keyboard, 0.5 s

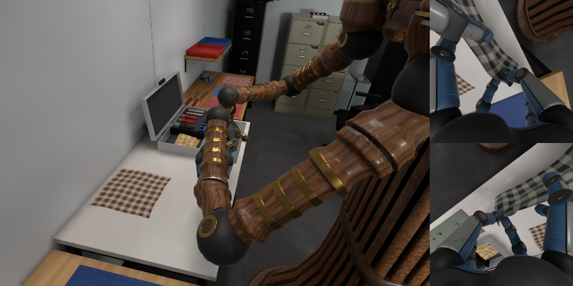R 72 661 950, 0 100 0, -100 0 0, 0, tips 0 -9 179, 116 0 177, 0 11 180, -116 0 176. L 30 661 757, 0 100 0, 100 0 0, 0, tips 0 8 179, 115 0 177, 0 -11 179, -115 0 177. Base. Camera 1640, 3 53 85, 100 -6 0

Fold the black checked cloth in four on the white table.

R> a5 f16 w1 l5 x1 L> a6 f15 w1 l4
